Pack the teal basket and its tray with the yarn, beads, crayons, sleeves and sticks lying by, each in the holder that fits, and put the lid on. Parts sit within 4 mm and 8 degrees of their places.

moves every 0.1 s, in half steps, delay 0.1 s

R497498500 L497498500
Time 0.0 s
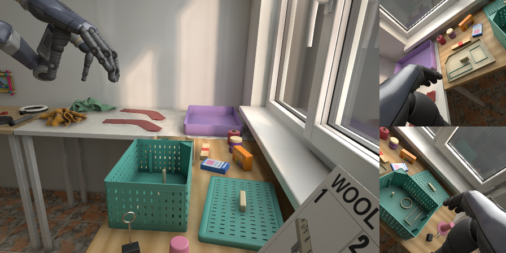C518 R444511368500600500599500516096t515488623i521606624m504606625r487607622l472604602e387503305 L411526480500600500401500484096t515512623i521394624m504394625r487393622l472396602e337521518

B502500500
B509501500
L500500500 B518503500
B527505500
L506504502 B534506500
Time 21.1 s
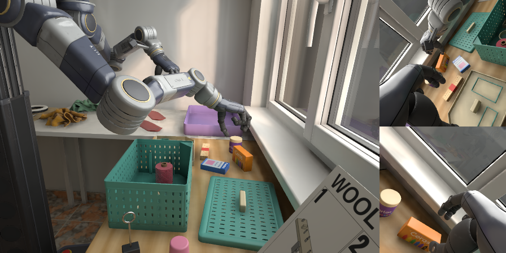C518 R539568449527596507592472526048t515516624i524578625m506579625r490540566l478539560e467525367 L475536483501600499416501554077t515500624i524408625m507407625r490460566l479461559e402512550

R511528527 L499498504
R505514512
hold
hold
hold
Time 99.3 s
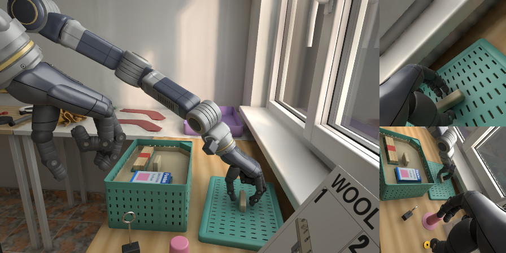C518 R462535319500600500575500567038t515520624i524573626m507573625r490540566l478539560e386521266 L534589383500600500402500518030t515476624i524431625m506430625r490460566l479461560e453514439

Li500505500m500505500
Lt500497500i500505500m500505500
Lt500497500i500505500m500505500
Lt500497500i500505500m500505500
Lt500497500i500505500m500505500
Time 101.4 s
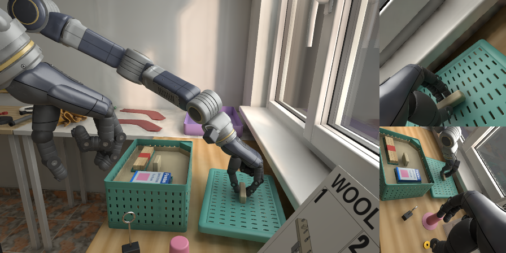C518 R462535319500600500575500567038t515520624i524573626m507573625r490540566l478539560e386521266 L534583382500600500402500518012t515469624i524442625m506442625r490459557l479460553e453512441

Ll501501501
hold
Ll501501501
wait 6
L491496498500496500500
L482492493500492500500
L476492491500488500500
L476490491500486500500
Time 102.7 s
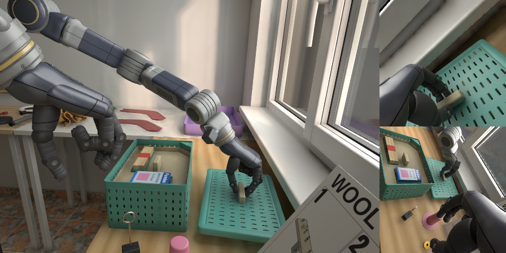C518 R462536319500600500575500567038t515520624i524573626m507573625r490540566l478539560e386521266 L532582381500600500401500514012t515469624i524442625m506442625r490459557l479461553e453512442

L481490492500488500500
L487486494500492500500
L491472498e506486505
L496452502e508478512
L497438503e510476513
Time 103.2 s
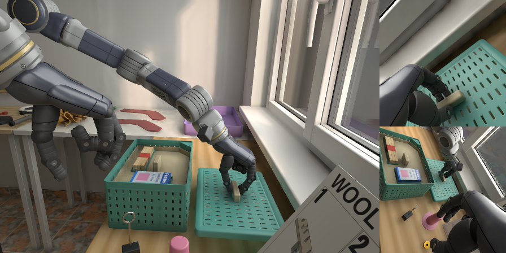C518 R462536319500600500575500567038t515520624i524573626m507573625r490540566l478539560e386521266 L529577379500600500400500506012t515469624i524442625m506442625r490459557l479461553e454510443

L497432503e510474513
L499428502e509474510
L496426502e510468513
L475430508
L450436516
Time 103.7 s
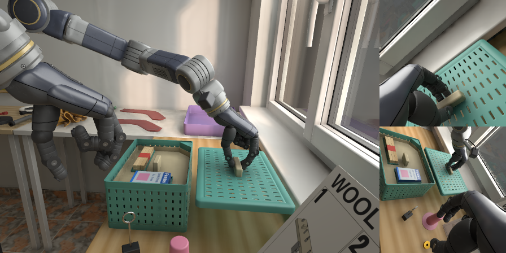C518 R462536319500600500575500567038t515520624i524573626m507573625r490540566l478539560e386521266 L528559380500600500400500506012t515469624i524442625m506442625r490459557l479461553e456503448

L424454523
L403474529500500500500e476508558
L394490531e470514558
L392498530501500498500e468516554
L392504530e465522549
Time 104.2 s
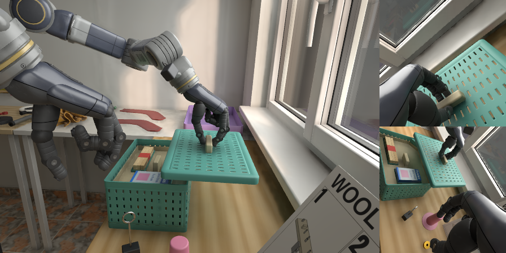C518 R462535320500600500575500567038t515520624i524573626m507573625r490540566l478539560e386521266 L502550387502600501400502506012t515469624i524442625m506442625r490459557l479461553e449505464

L395506530500500500500e461524543
L402508528e464522537
L413512524e469518528
L438518516e476516519
L464518509500500500500
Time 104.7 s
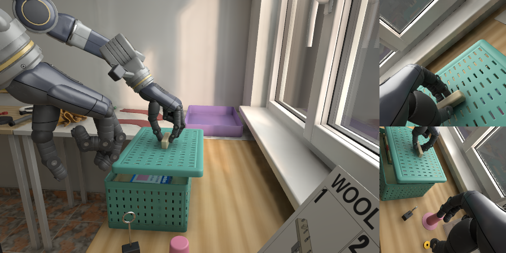C518 R462535320500600500575500567038t515520624i524573626m507573625r490540566l478539560e386521266 L480553393502600500400502506012t515469624i524442625m506442625r490459557l479461553e440511473

L483512504
L494504501
hold
hold
hold
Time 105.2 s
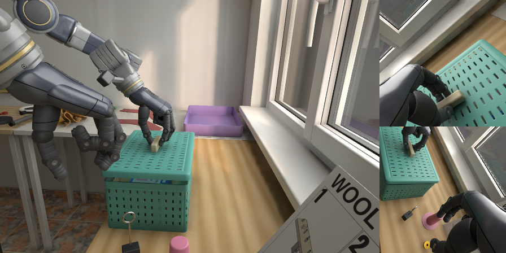C518 R462536319500600500575500567038t515520624i524573626m507573625r490540566l478539560e386521265 L477555394502600501400502506012t515469624i524442625m506442625r490459557l479461553e439512474

L499504502
L499508502
L499508502
L499508502
L497508500
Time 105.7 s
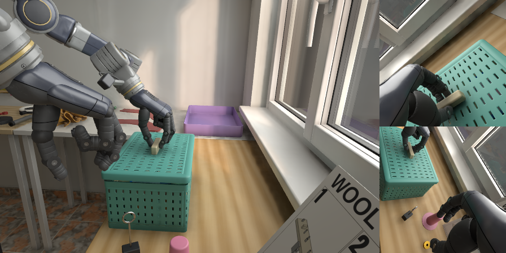C518 R462535320500600500575500567038t515520624i524573626m507573625r490540566l478539560e386521265 L477557394502600501400502506012t515469624i524442625m506442625r490459557l479461553e438513474

L497508500
L499508502
L497508503
L497508503
L499506502
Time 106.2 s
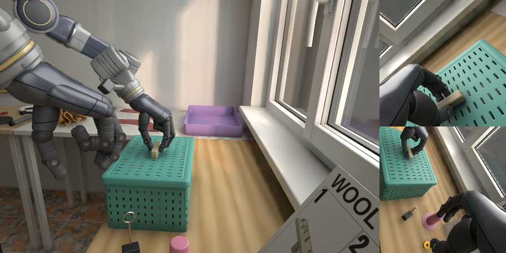C518 R462535320500600500575500567038t515520624i524573626m507573625r490540566l478539560e386521265 L477560394502600501400502506012t515469624i524442625m506442625r490459557l479461553e437514474

L497506500
L497506500
L497506500
L499504502
hold
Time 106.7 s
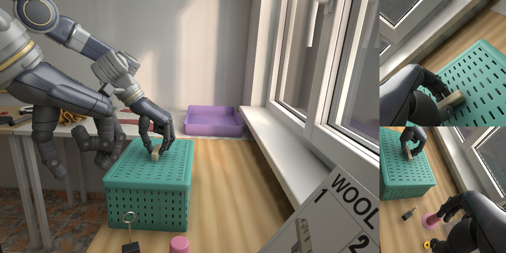C518 R462535319500600500575500567038t515520624i524573626m507573625r490540566l478539560e386521265 L477561394502600500400502506012t515469624i524442625m506442625r490459557l479461553e437514474

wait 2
Lt500495499i499503499m500503499l500501500
L497500500t501500500i500500501m500501500l500500501
Lt500501500i500498500m500498500l500499500
Lt500503500i500497500m500497500l500499500
Lt500503500i500496500m500496500
L499498502t500508500i500490500m500490500r500500502l501500501
L499492502t500515500i500483500m500482500r500500504l501500502
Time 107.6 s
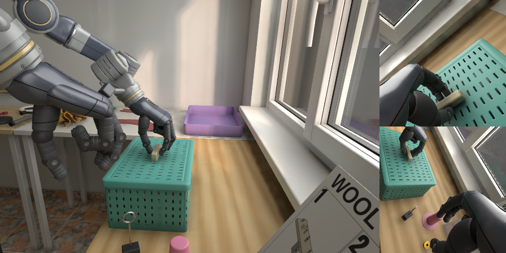C518 R462536320500600500575500567038t515520624i524573626m507573625r490540566l478539560e386521265 L477561394502600501400502506019t515473624i524438626m506438626r490458557l478460553e437514474

L499484502t500519500i500479499m500479499r500501503e510488498
L497472500t500512500r501503504l500500502
L493460505m500493500r500502504
L472458524i500498500r500501503l500500502
L449462546
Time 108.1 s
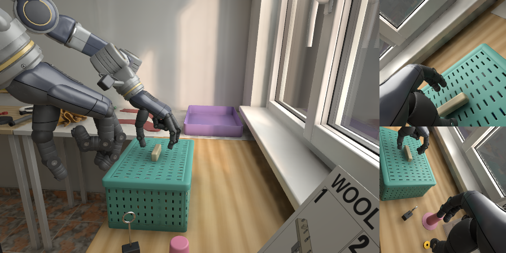C518 R462536319500600500575500567038t515520624i524573626m507573625r490540566l478539560e386521265 L476555395502600500400502506060t515490624i524416625m506416625r490461563l478460556e437511476

L430468562r500499502l500500502e452482554
L425474565e441480558
L429480561l501500502e436480556
L440484554
L457490540
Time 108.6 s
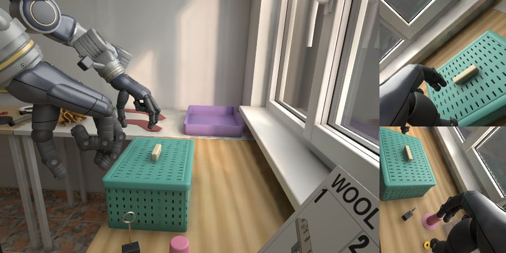C518 R462535320500600500575500567038t515520624i524573626m507573625r490540566l478539560e386521266 L458547411503600500400503506060t515491624i524416625m506416626r490460566l479461559e421507492

L471494525502500501500
L484496513
L493498505
hold
hold
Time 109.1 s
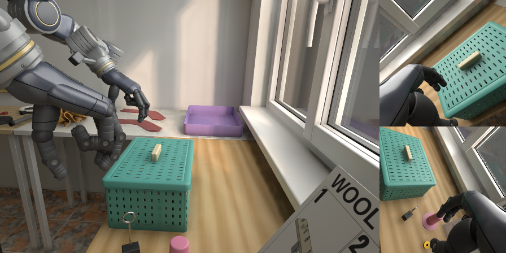C518 R462535320500600500575500567038t515520624i524573626m507573625r490540566l478539560e387521265 L453546416502600501400502506060t515491624i524416625m506416626r490460566l479460559e416505495

hold
hold
hold
hold
hold
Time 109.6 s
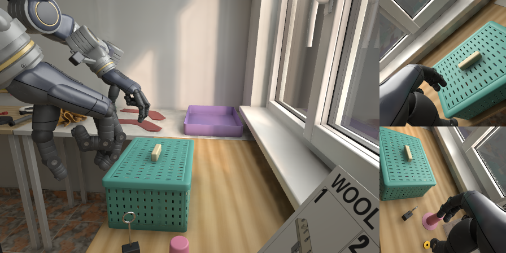C518 R462535320500600500575500567038t515520624i524573626m507573625r490540566l478539560e386521265 L453546416502600501400502506060t515491624i524416625m506416626r490460566l479460559e416505495

hold
hold
hold
hold
hold
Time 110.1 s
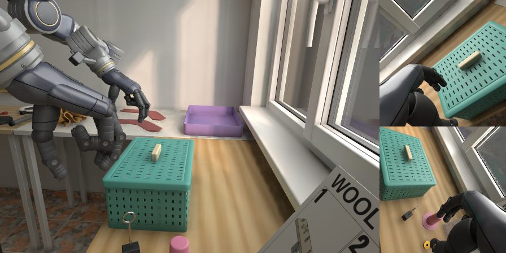C518 R462535320500600500575500567038t515520624i524573626m507573625r490540566l478539560e386521265 L453546416502600501400502506060t515491624i524416625m506416626r490460566l479460559e416505495

done
